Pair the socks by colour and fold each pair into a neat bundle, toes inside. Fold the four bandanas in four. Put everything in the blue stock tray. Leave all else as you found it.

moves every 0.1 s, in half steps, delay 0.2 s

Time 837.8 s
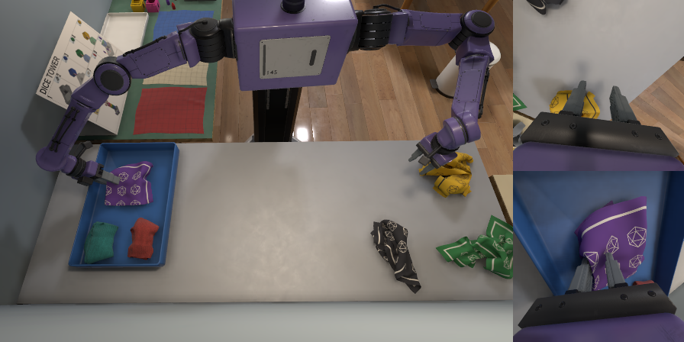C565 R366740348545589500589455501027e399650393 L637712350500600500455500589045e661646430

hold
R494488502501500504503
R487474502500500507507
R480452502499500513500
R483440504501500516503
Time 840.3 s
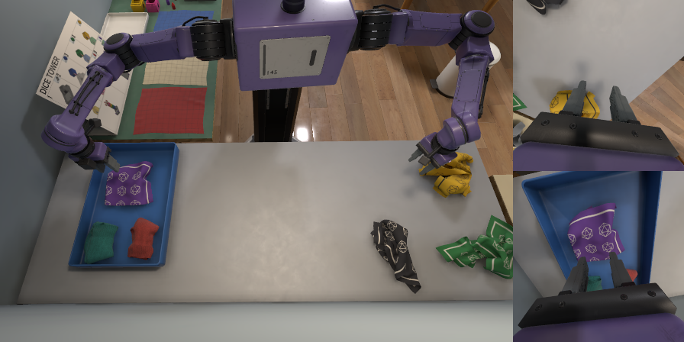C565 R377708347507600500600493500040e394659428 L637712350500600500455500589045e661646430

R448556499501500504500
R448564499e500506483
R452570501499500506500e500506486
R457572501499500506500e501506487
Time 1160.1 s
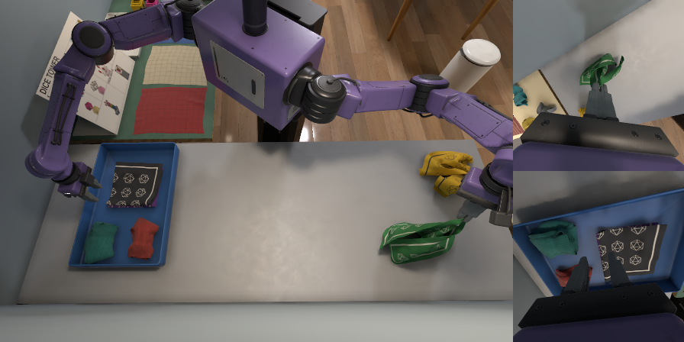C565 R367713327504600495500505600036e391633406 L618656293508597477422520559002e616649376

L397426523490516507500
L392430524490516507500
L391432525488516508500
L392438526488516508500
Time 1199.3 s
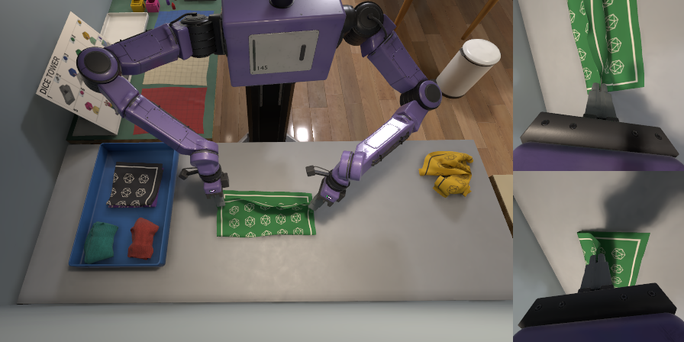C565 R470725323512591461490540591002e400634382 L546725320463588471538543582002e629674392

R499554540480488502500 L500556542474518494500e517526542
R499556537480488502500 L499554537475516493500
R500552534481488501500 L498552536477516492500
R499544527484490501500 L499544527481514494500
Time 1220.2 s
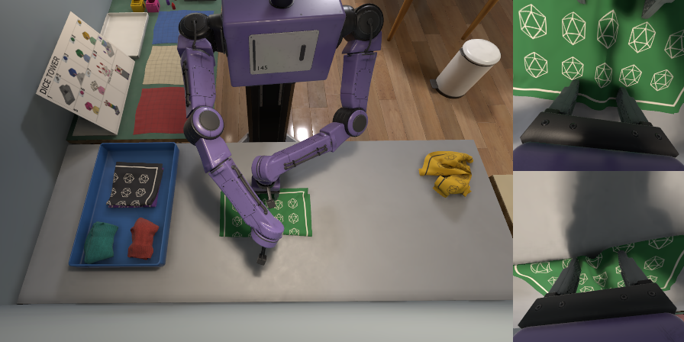C565 R508746304500598522400500500061e465658354 L508746335500600493400500500061e579694383

hold
hold
R500504500502500499492 L502506499500500500492
hold
hold
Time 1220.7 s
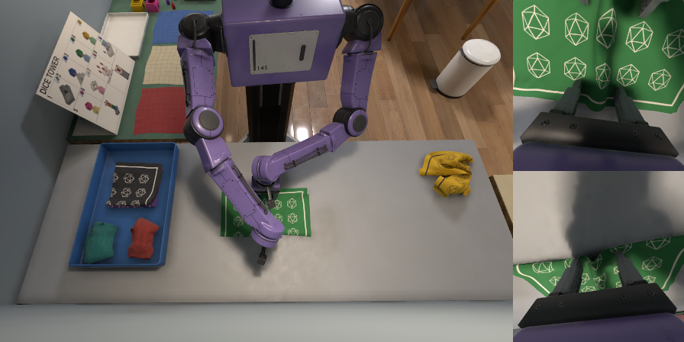C565 R508746304500598522400500500053e465658354 L508746335500600493400500501053e579694383

hold
R500504500500502500492 L500506500500500500492
hold
R500504500500500500492 L500506500500500500492
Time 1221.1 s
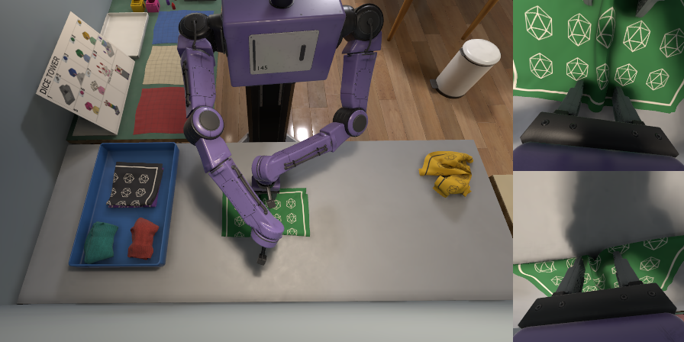C565 R508746304500597522400500500045e465658354 L508746335500600493400500501046e579694383

hold
L502506499
hold
R499504498502500499492 L502506499502500499492
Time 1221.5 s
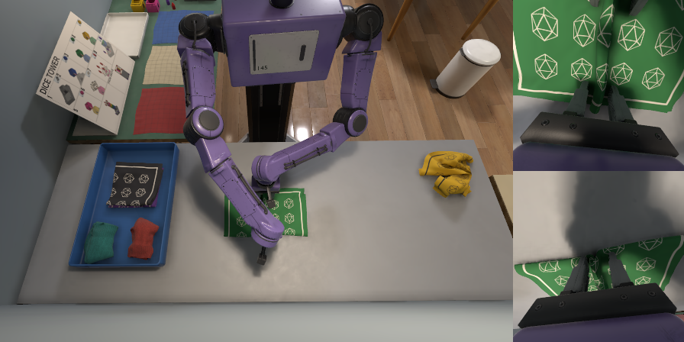C565 R508746304500598522400500500038e465658354 L508746335500600493400500501038e579694383

hold
hold
hold
hold
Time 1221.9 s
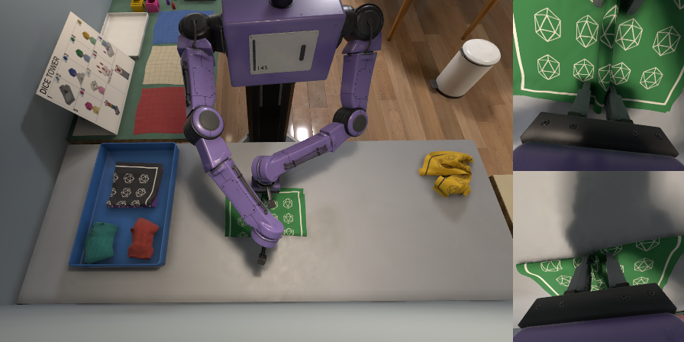C565 R508746304500597522400500500030e465658354 L508746335500600493400500501030e579694383

R500504500500500500493 L502506499500498500492
hold
hold
L500506500500500500500
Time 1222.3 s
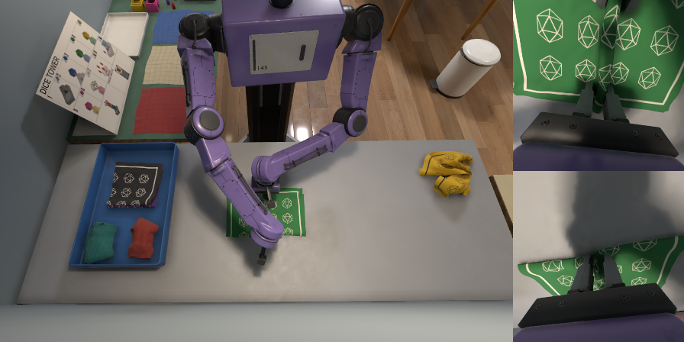C565 R508746304500597522400500500023e465658354 L508746335500600493400500500022e579694383

hold
R500504500500502500492 L500506500500500500492
hold
hold
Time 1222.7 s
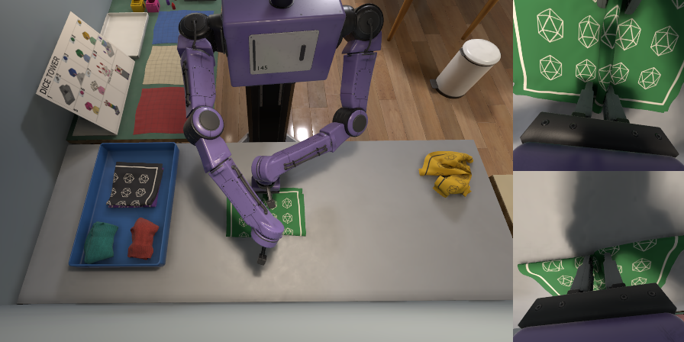C565 R508746304500598522400500500015e465658354 L508746335500600493400500500015e579694383

R500504500502500499500
hold
R500504500502500499493 L502506499500500500493
hold
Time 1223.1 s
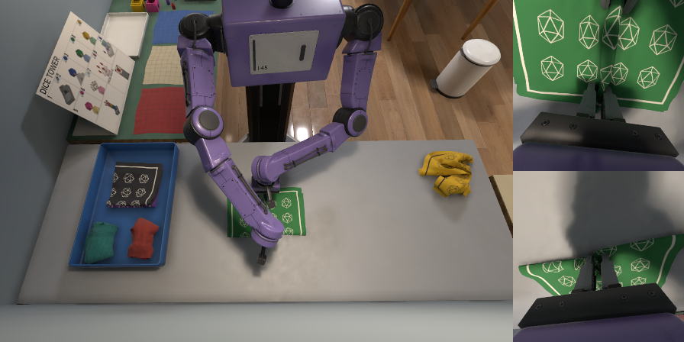C565 R508746304500598522400500501015e465658354 L508746335500600493400500500015e579694383

hold
hold
R500504500500500500495 L502506499500500500495
hold
hold
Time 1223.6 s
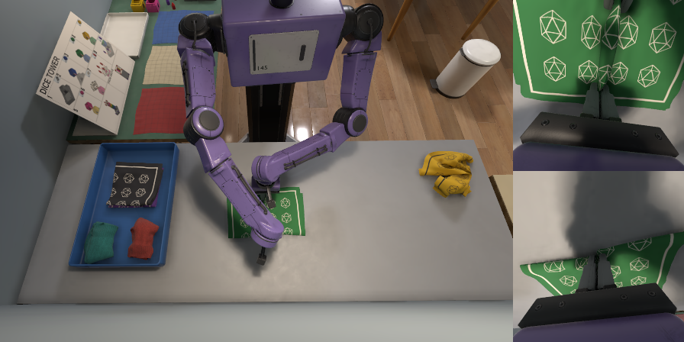C565 R508746304500597522400500501006e465658354 L508746335500600493400500500006e579694383

hold
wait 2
R499492498 L502492499499500498500
R499476498 L502478499497500499500
R499456498e477474494 L500456500494500499500
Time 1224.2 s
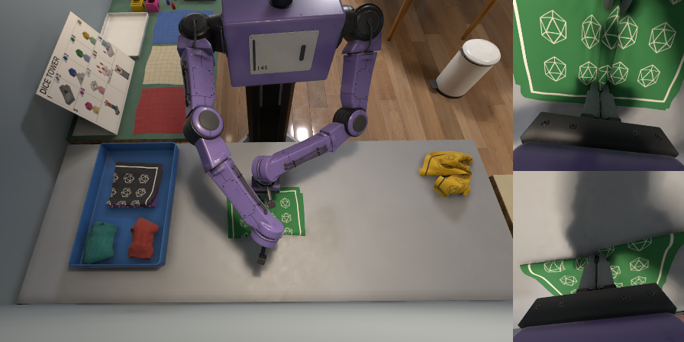C565 R508746304500598522400500501006e464658354 L508746335500600493400500500006e579694383

R500438500498500501500 L500436500
R501424502 L498422501494500499500e511476480
R501416502 L500414500493500500500
R501412502497500499500 L501414502493500500500
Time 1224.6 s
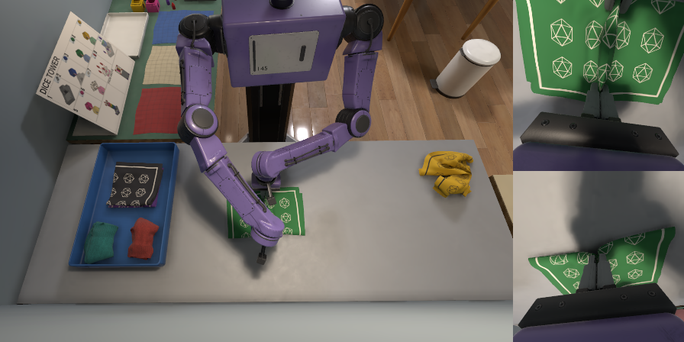C565 R508738303500598521400500501006e460652353 L508738335500599490400500500006e581691381

R501412502 L503412501493500500500
R502412503497502499500 L505412504494502499500
R505412507 L507412507494504499500
R506412508498504501500e479452505 L511412509493504500500
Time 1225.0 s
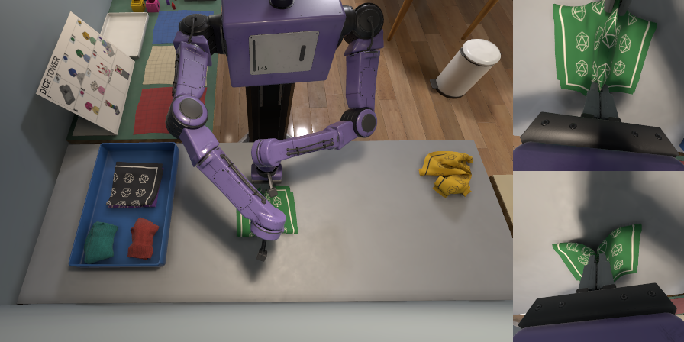C565 R508723304500598520400500501006e456642353 L508723335500599486400500500006e583686376

R510412510498504501500 L514412510493506500500
R511412512497506499500 L516412513493506500500
R511414512497506499500 L517412515494506499500
R512416514497508499500 L520418515494506499500
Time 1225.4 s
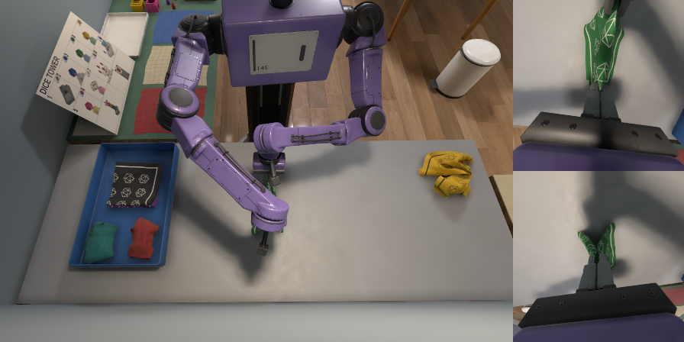C565 R509709305500598518400500503006e452634353 L510709337499598481400499503006e587678372

R512422514498508501500 L520424515494506499500
R511434512498506501500 L518436512496506501500e516468489
R508450512498504501500 L514450510497506499500
R505470507 L507470507
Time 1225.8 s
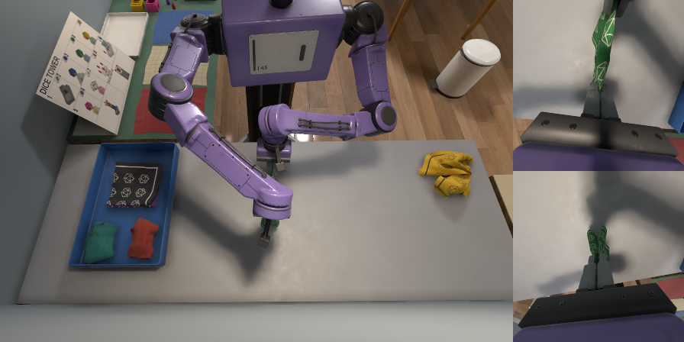C565 R511696307501599516400500507006e451626355 L513696339498598478400500507006e591671369

R502484503500502500500
L501496502
hold
hold
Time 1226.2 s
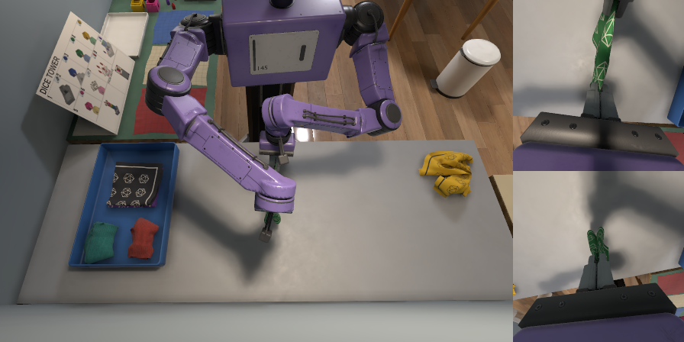C565 R512692308501599516400500508006e451624356 L514692340498597478400500508006e592669369

hold
hold
hold
hold
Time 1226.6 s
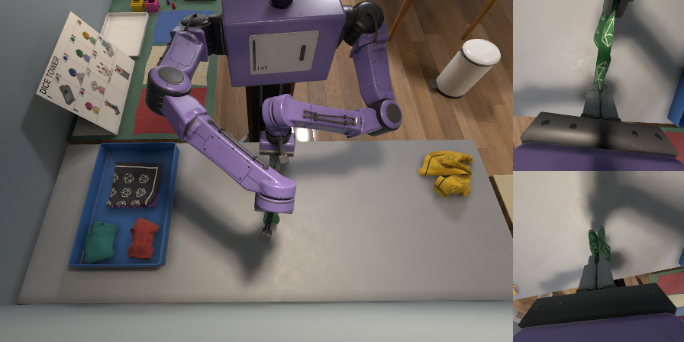C565 R512692308501599516400500509006e451624356 L514692340498597478400500508006e592669369

hold
hold
hold
hold
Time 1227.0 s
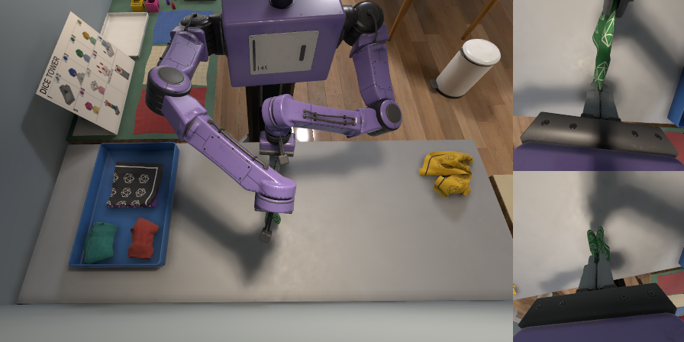C565 R512692308501599516400500509006e451624356 L514692340498597478400500508006e592669369

hold
hold
hold
hold
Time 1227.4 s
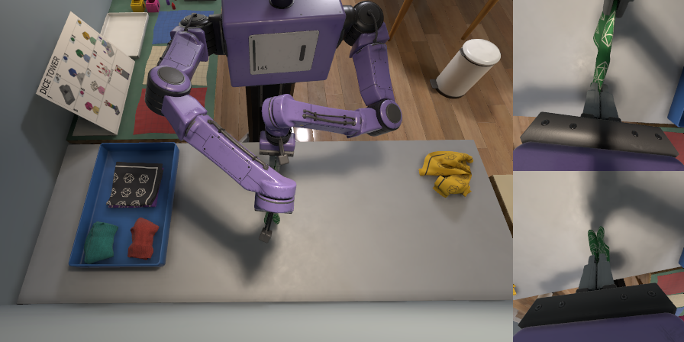C565 R512692308501599516400500509006e451624356 L514692340498597478400500508006e592669369

hold
hold
hold
hold
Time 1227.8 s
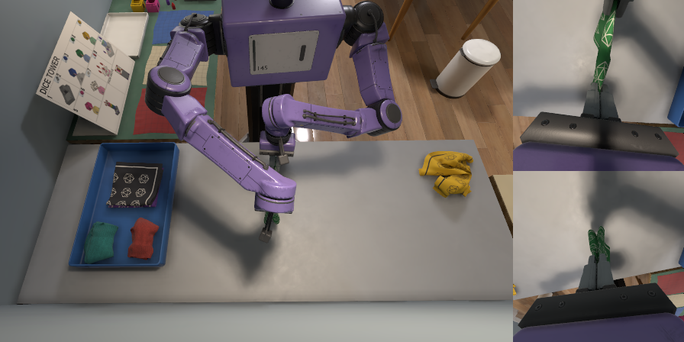C565 R512692308501599516400500509006e451624356 L514692340498597478400500508006e592669369

B501500497
B503500488
B507500475
R496502498 L497500499 B510500462
B513499451
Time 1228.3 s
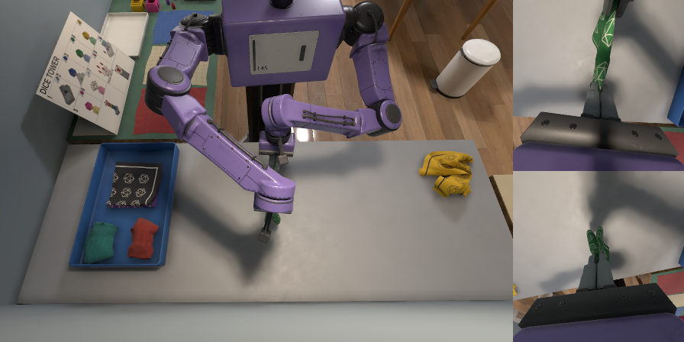C565 R510692308501599516401500510006e448624357 L513692339497597478401500510006e590669365

R494502499 B516499441
R496500501 L496500501 B519499433
B520499426
R497500499500502500500 B521498420
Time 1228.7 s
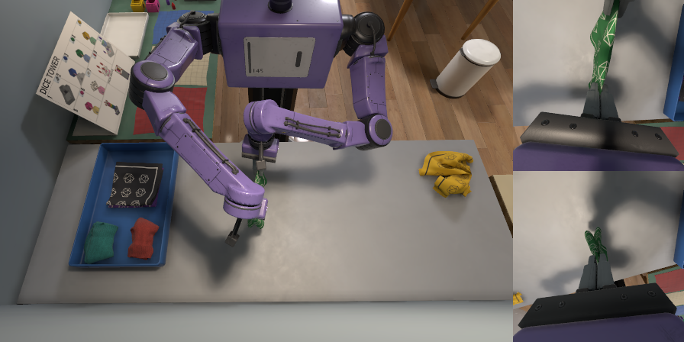C565 R489692305504599516403500524006e435624362 L497692335495597478403500524006e576669349

B522498416
B523498416
L498500501500502500500 B523498417
B523498418
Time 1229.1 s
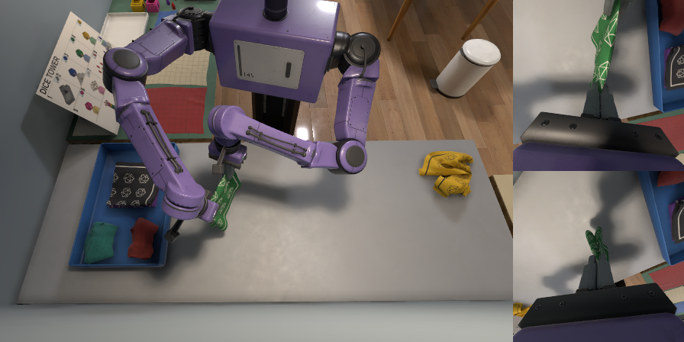C565 R457692306507599514411500546006e417624375 L472692334490597480411500545006e551669330

B522498422
L501498502 B520499429
B517499437
R503498501 B515499445
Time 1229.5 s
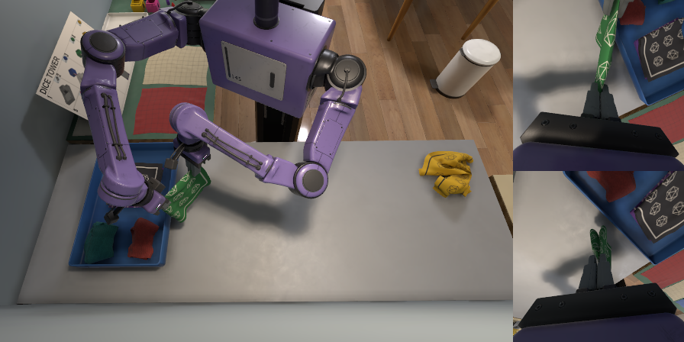C565 R426692314510599512424500565006e403624390 L447692338486598483424500565006e524669316

B512499454
B509499466
R503498498 L503500498 B506500479
B503500491
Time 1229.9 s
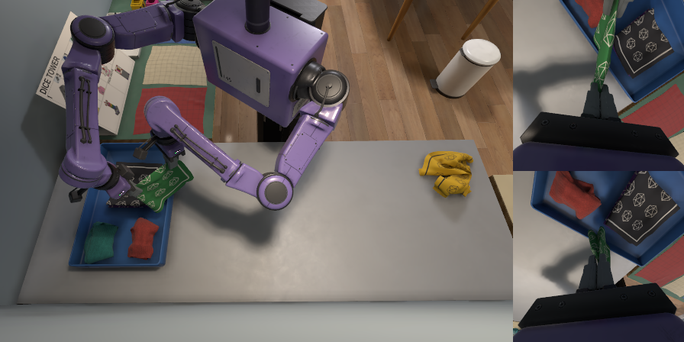C565 R408692323512599511434500575006e396624401 L432692344483597485434500575006e507669311

R505498497
hold
hold
hold
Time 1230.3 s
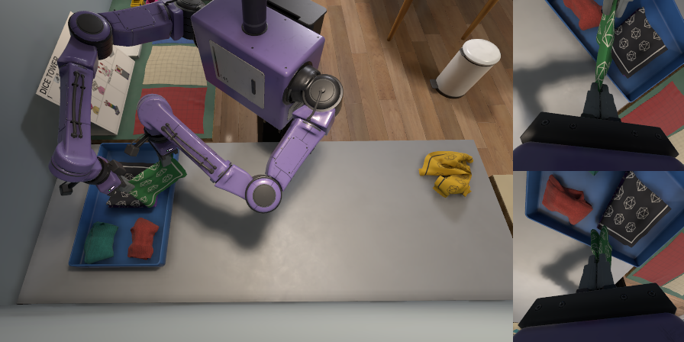C565 R405692324512599510436500577006e396624401 L429692345483597486436500577006e505669311

L500500500500498500500
hold
hold
hold
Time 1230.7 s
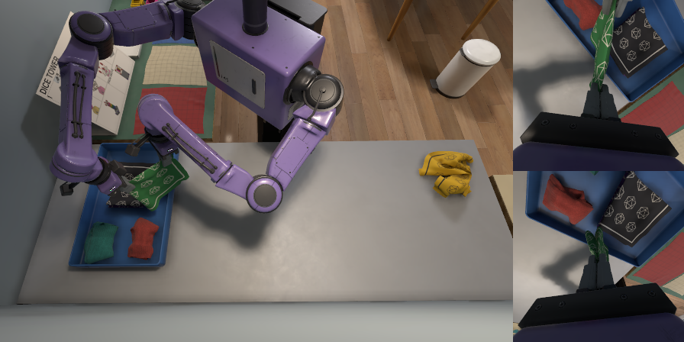C565 R405692324512599510436500577006e396624401 L429692345483597486436500577006e505669311

hold
hold
hold
hold
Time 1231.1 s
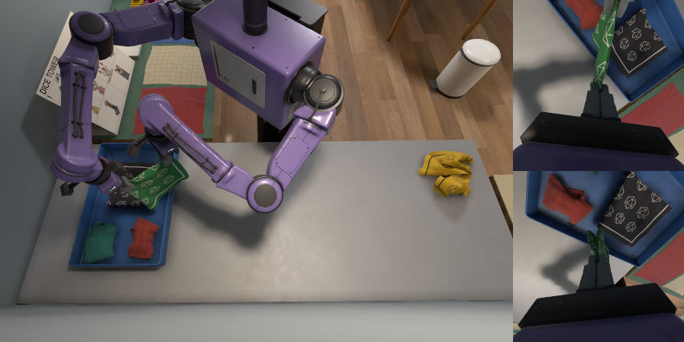C565 R405692324512599510436500577006e396624401 L430692345483597486435500576006e505669311

hold
hold
hold
hold
